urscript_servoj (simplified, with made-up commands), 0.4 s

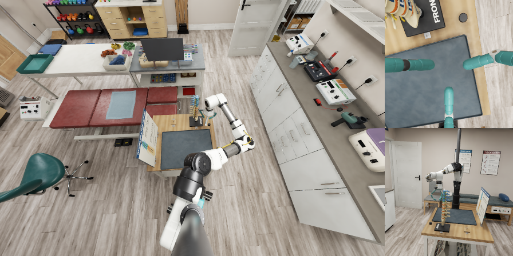R joints -57 39 78 102 -115 99 -20, 95 -688 1032, 5 -7 -100, -94 35 -7, 47, tips 0 -30 167, 26 15 167, -26 15 167. Torso joints 524. Base. Head -69 61. Camera -8 -74 2030, 17 -44 -88, -94 -35 0
servoj([-0.9899, 0.6763, 1.3584, 1.7732, -2.0040, 1.7294, -0.3442])
rq_move(187)
set_thumb([0.000, -0.030, 0.167])
set_index([0.026, 0.015, 0.167])
set_middle([-0.026, 0.015, 0.167])
set_torso([0.524])
set_base([0.000, 0.000, 0.0000])
set_head([-1.2083, 1.0722])

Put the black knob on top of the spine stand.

servoj([-0.9349, 0.5789, 1.2548, 1.5696, -2.0919, 1.5994, -0.8133])
rq_move(186)
set_torso([0.523])
